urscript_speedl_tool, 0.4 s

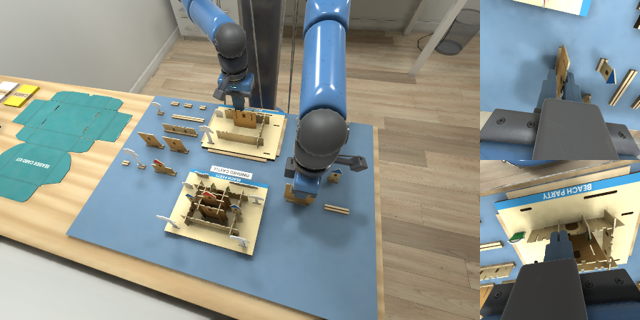R -50 520 515, 0 100 -1, 96 0 -27, 1. L 102 512 221, 0 100 0, 27 0 96, 15. Base. Camera 1421, -8 85 52, 100 9 0

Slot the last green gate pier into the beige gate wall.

speedl(in_tool([0.000, 0.000, 0.002, 0.01, 0.01, 0.00]), a=5) # right
rq_move(221) # right
speedl(in_tool([0.000, 0.001, 0.000, 0.00, 0.00, 0.00]), a=5) # left
rq_move(255) # left
set_base([0.000, 0.000, 0.000])
